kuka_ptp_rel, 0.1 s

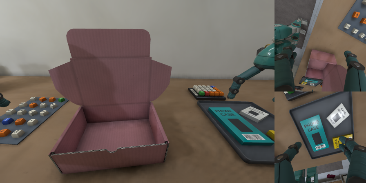R joints 92 76 -99 96 -80 68 -38, 466 -355 115, 1 -1 -100, -28 -96 1, 102, tips 0 -60 146, 12 58 147, -12 59 146. L joints 38 91 -35 131 -86 71 70, 327 286 144, 8 -23 -97, 94 34 -1, 126, tips 0 75 145, 12 -74 147, -12 -74 147. Torso joints 489. Base. Head 0 28. Camera 199 0 275, 88 0 -47, 0 -100 0

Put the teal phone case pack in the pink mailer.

R: PTP_REL {A1 -0.47, A2 -0.68, A3 0.19, A4 0.01, A5 -0.56, A6 -0.49, A7 -2.75}
R: GRIP(102.6)
